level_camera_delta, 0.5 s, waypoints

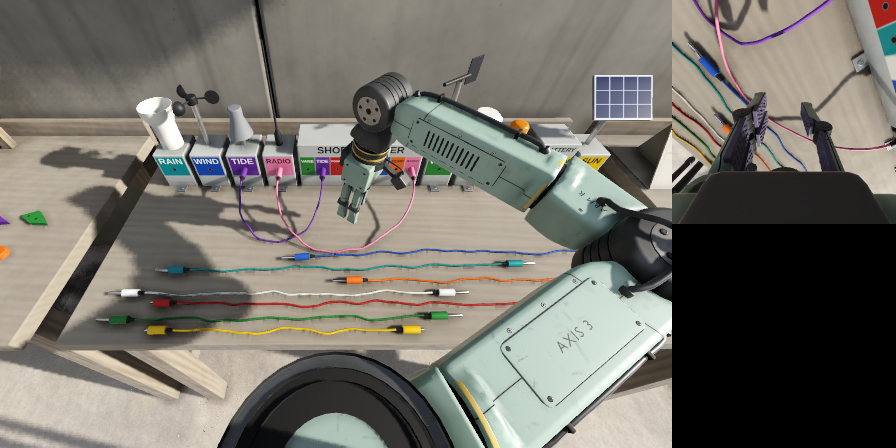R 40 471 443, -12 99 8, 55 0 84, 44. Base. Head 0 50. Camera 563, 0 77 64, 100 0 0

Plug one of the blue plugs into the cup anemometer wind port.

R411517436501431503500 B500500500
